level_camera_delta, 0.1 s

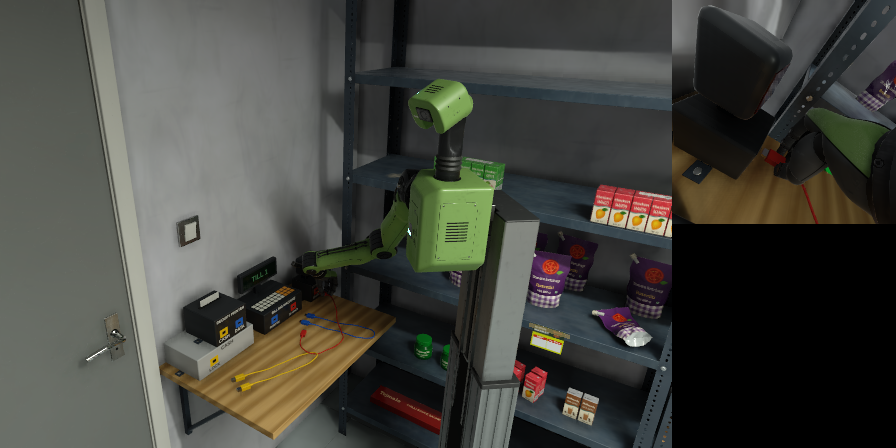R -34 1008 1757, 1 100 9, 56 -8 82, 10, tips 14 34 124, 21 61 126, 4 56 125, -13 52 122. Base. Camera 1057, 0 38 93, 100 -1 0

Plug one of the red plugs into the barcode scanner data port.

R495499505500500500490t502518494i500486496m500495498r500499499
